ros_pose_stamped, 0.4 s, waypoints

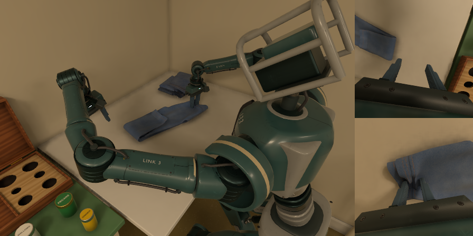R 528 -243 807, 0 3 -100, 5 100 3, 31. L 560 285 955, 0 -25 -97, 0 97 -25, 60. Base. Camera -88 558 1465, 54 -59 -60, -73 -68 1
right_pose: {position: {x: 0.5280, y: -0.2430, z: 0.8066}, orientation: {x: -0.025, y: -1.000, z: -0.015, w: 0.001}}
right_gripper: {position: 0.0305}
left_pose: {position: {x: 0.5599, y: 0.2850, z: 0.9545}, orientation: {x: -0.002, y: 0.992, z: -0.128, w: 0.001}}
left_gripper: {position: 0.0601}
base: {forward: 0.0000, left: 0.0000, turn_left: 0.000}

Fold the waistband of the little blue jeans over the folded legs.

right_pose: {position: {x: 0.5310, y: -0.2601, z: 0.8119}, orientation: {x: -0.025, y: -0.998, z: -0.054, w: -0.001}}
right_gripper: {position: 0.0591}
left_pose: {position: {x: 0.5599, y: 0.2850, z: 0.9544}, orientation: {x: -0.002, y: 0.992, z: -0.127, w: 0.001}}
